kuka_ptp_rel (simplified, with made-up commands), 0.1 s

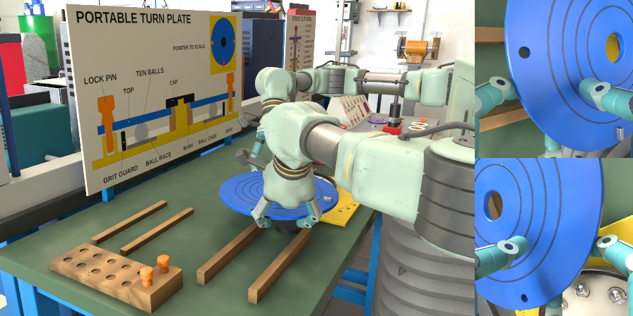R joints 87 30 -85 97 -92 79 -64, 476 2 87, -15 55 -82, 21 -79 -57, 56, tips 0 -35 147, 31 19 147, -31 18 147. L joints 96 68 -97 125 -93 65 -40, 423 201 87, 15 -55 -82, 22 -79 57, 56, tips 0 36 147, 31 -19 147, -31 -19 146. Torso joints 291. Base. Camera 318 903 424, 26 -92 -31, -96 -27 1

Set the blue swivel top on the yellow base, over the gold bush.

R: PTP_REL {A1 0.02, A2 2.70, A3 0.00, A4 0.76, A5 0.60, A6 0.93, A7 -2.25}
R: GRIP(40.9)
L: PTP_REL {A1 -0.12, A2 -2.90, A3 0.14, A4 1.11, A5 -2.53, A6 -0.78, A7 5.20}
L: GRIP(41.0)
